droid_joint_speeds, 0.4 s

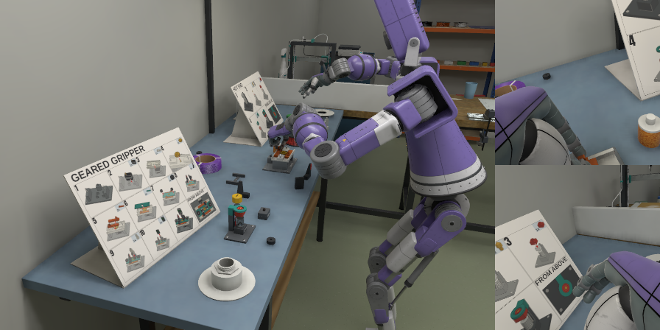R joints 108 85 -84 130 -141 78 -45, 499 -374 216, 63 22 -74, 33 -95 0, 75, tips 15 2 124, 24 91 125, 7 92 125, -10 40 66. L joints 73 28 -62 109 30 -74 76, 526 -18 72, 5 -37 -93, -100 -1 -5, 0, tips 16 -37 124, 16 -55 126, 6 -44 67, -10 -42 59. Torso joints 472. Base. Camera 162 1513 657, 28 -87 -39, -95 -31 0

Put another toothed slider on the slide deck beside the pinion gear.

[-0.11, -0.45, -0.08, -0.53, 0.17, 0.44, -0.18, 0.40, 0.000, 0.007, 0.000, 0.000, -0.010, 0.000, 0.000, -0.012, 0.000, 0.000, 0.000, 0.000, 0.02, 0.01, 0.02, 0.02, 0.03, -0.03, -0.01, 0.97, 0.000, 0.013, 0.000, 0.000, -0.013, 0.001, 0.000, 0.000, 0.000, 0.000, 0.000, 0.000, 0.000, 0.000, 0.000, 0.000]
